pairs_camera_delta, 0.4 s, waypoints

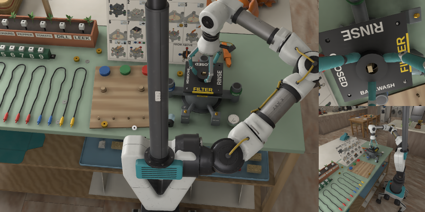R 175 -122 1620, -2 61 80, -75 51 -41, 45, tips 0 -29 198, 22 14 198, -27 16 199. Base. Camera 1411, -2 -57 -82

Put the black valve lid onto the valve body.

position x=+1 y=-2 z=-1 rotation rx=-0.7 ry=-1.1 rz=+0.8 grip=-15 thumb thumb_x=+0 thumb_y=+22 thumb_z=-6 index index_x=-29 index_y=-13 index_z=-11 middle middle_x=+33 middle_y=-20 middle_z=-13 | base forward=+0 left=+0 turn_left=+0.0
